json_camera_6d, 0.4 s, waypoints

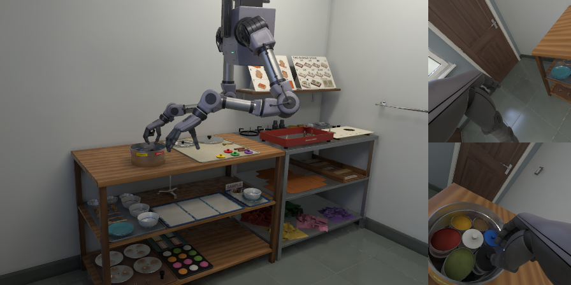R -353 -2 1994, -10 98 19, -97 -5 -24, 22, tips 15 28 124, 22 65 125, 5 65 125, -11 41 64, -27 38 57. L -123 19 1405, -3 97 24, 98 -3 22, 96, tips 15 12 123, 26 -105 124, 5 -106 125, -16 -106 122, -40 -102 103. Base. Camera 593, 3 -97 -24
{"right": {"position": [-0.353, -0.002, 1.994], "rotation": [0.220, 0.213, -0.952, -0.970, -0.055, -0.237], "gripper": 0.022, "thumb": [0.015, 0.028, 0.124], "index": [0.022, 0.065, 0.125], "middle": [0.005, 0.065, 0.125], "ring": [-0.011, 0.041, 0.064], "little": [-0.027, 0.038, 0.057]}, "left": {"position": [-0.123, 0.019, 1.405], "rotation": [-0.218, -0.242, 0.946, 0.976, -0.027, 0.218], "gripper": 0.096, "thumb": [0.015, 0.012, 0.123], "index": [0.026, -0.105, 0.124], "middle": [0.005, -0.106, 0.125], "ring": [-0.016, -0.106, 0.122], "little": [-0.040, -0.102, 0.103]}, "base": [0.000, 0.000, 0.000]}

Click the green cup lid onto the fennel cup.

{"right": {"position": [-0.351, -0.062, 1.979], "rotation": [0.221, 0.212, -0.952, -0.970, -0.054, -0.237], "gripper": 0.021, "thumb": [0.015, 0.029, 0.124], "index": [0.022, 0.064, 0.125], "middle": [0.005, 0.065, 0.125], "ring": [-0.012, 0.041, 0.065], "little": [-0.027, 0.038, 0.059]}, "left": {"position": [-0.123, 0.019, 1.405], "rotation": [-0.217, -0.242, 0.946, 0.976, -0.027, 0.218], "gripper": 0.096, "thumb": [0.015, 0.012, 0.123], "index": [0.026, -0.105, 0.124], "middle": [0.005, -0.106, 0.125], "ring": [-0.016, -0.106, 0.122], "little": [-0.040, -0.102, 0.103]}, "base": [0.000, 0.000, 0.000]}
